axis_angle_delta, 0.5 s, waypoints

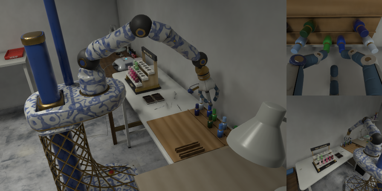R 618 -230 119, 27 -1 -96, 49 86 13, 34, tips 0 -25 147, 22 12 147, -22 12 146. Base. Camera -36 -1220 778, 25 85 -46, 94 -32 -9

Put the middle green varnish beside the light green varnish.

position: 0.7 -2.3 -1.5; rotation: -0.63 -0.72 -0.29 0.4; gripper: 3.4; thumb: 0.0 0.0 0.0; index: 0.0 0.0 0.0; middle: 0.0 0.0 0.0
